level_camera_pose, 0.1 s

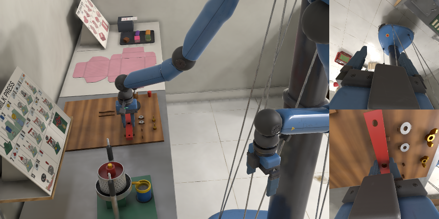R -225 1075 1462, 0 100 0, 99 0 10, 30. L 252 870 859, 0 100 0, -39 0 92, 94. Base. Camera 1115, -3 57 82, 100 5 0
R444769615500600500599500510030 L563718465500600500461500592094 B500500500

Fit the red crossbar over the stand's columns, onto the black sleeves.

R445762609500600500599500511018
